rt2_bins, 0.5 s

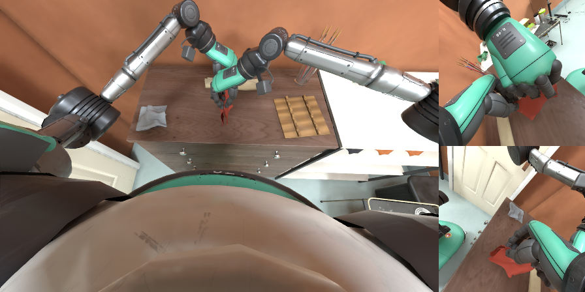R 388 25 316, -1 0 -100, -3 100 0, 1, tips 13 36 125, 21 52 126, 4 52 126, -13 48 122, -28 49 109. L 480 28 316, 0 0 -100, -2 100 0, 0, tips 16 -36 126, 22 -51 126, 4 -52 124, -13 -47 121, -27 -49 109. Base. Head 6 66. Camera 72 6 720, 38 4 -92, 10 -99 0

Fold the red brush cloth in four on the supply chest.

0 124 146 125 126 126 128 255 128 128 128 128 128 128 128 128 128 128 128 128 128 128 128 122 146 125 126 130 128 255 128 128 128 128 128 128 128 128 128 128 128 128 128 128 128 128 128 128 128 128
